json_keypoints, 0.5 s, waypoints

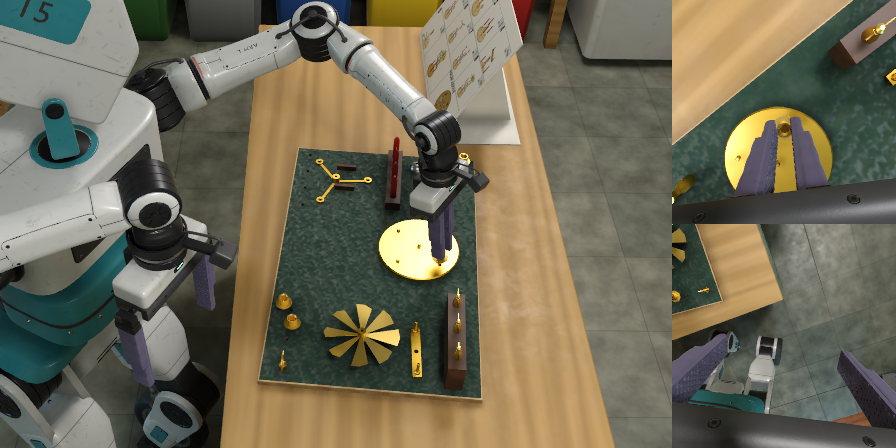R 398 -188 1197, 0 0 -100, 0 -100 0, 128. L 572 360 936, 15 -1 -99, -11 -99 0, 16. Base. Camera 888 -716 2137, -31 62 -72, 88 47 2
{"right": {"points": [397.8, -187.9, 1317.1, 398.1, -113.6, 1197.2, 397.9, -261.6, 1196.9]}, "left": {"points": [553.7, 361.6, 1054.1, 569.9, 341.7, 935.5, 574.0, 377.8, 935.6]}, "base": [0.0, 0.0, 0.000]}

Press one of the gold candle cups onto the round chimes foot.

{"right": {"points": [397.9, -187.7, 1317.1, 398.2, -113.5, 1197.2, 398.0, -261.5, 1196.9]}, "left": {"points": [555.0, 363.9, 1028.2, 572.1, 352.1, 909.6, 574.3, 372.0, 909.6]}}
